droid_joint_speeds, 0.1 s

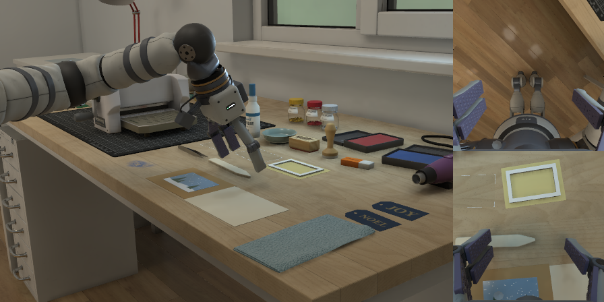R joints 115 2 -105 105 112 -94 -51, 370 -580 39, 29 -28 -92, -77 -63 -5, 104. L joints 165 7 94 75 -47 -108 76, 343 -10 276, 0 0 -100, 0 -100 0, 120. Torso joints 312. Camera -611 -758 324, 94 20 -26, 20 -98 -4

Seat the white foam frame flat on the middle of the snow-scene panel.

[0.16, 0.54, 0.06, -1.11, 0.03, 0.29, 0.43, 0.13, 0.02, 0.00, 0.01, -0.02, 0.00, -0.02, -0.01, 0.00, -0.007]
